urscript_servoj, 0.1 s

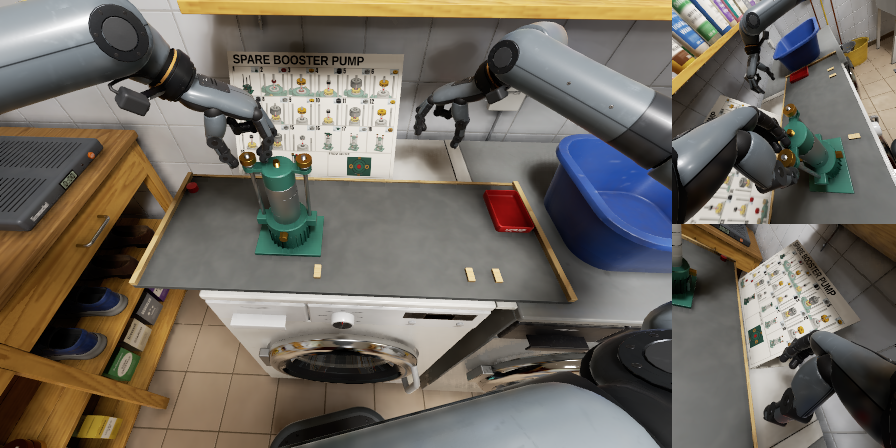R joints 42 79 -33 97 94 -61 -12, 623 -355 165, 0 -1 -100, 81 58 -1, 67, tips 16 5 124, 27 88 125, 6 89 125, -13 41 67. L joints 88 68 -70 111 115 -57 -19, 537 48 238, -1 0 -100, -21 98 0, 32, tips 17 -22 123, 26 -71 125, 6 -71 124, -13 -40 66. Torso joints 648. Base. Head -12 52. Camera 124 -16 546, 61 -13 -78, -21 -98 0
servoj([0.7295, 1.3845, -0.5779, 1.6896, 1.6383, -1.0650, -0.2165]) # right
rq_move(76) # right
set_thumb([0.016, 0.005, 0.124]) # right
set_index([0.027, 0.088, 0.125]) # right
set_middle([0.006, 0.089, 0.125]) # right
set_ring([-0.013, 0.041, 0.067]) # right
servoj([1.5305, 1.1888, -1.2201, 1.9376, 2.0123, -0.9965, -0.3274]) # left
rq_move(169) # left
set_thumb([0.017, -0.022, 0.123]) # left
set_index([0.026, -0.071, 0.125]) # left
set_middle([0.006, -0.071, 0.124]) # left
set_ring([-0.013, -0.040, 0.066]) # left
set_torso([0.648])
set_base([0.000, 0.000, 0.0000])
set_head([-0.2099, 0.8999])

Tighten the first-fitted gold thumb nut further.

rq_move(74) # right
set_thumb([0.017, 0.004, 0.124]) # right
set_index([0.028, 0.089, 0.125]) # right
set_ring([-0.013, 0.040, 0.066]) # right
rq_move(191) # left
set_thumb([0.017, -0.026, 0.123]) # left
set_index([0.026, -0.067, 0.125]) # left
set_middle([0.006, -0.066, 0.124]) # left
